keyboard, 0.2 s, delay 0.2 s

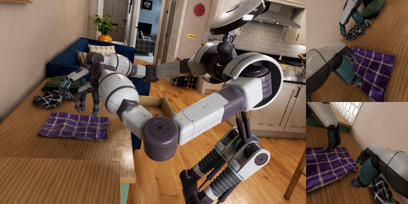R -382 489 1212, -8 99 -13, -66 -15 -73, 70, tips 21 13 153, 30 103 155, 6 103 155. L -258 496 1062, 6 100 -4, 86 -7 -51, 70, tips 21 -13 153, 30 -103 155, 6 -103 155. Base. Camera 1436, 5 35 93, 99 -15 0

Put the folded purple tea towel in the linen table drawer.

R> d18 f2 s15 i2 e6 l2 L> a5 f1 s26 i1 q7 j1
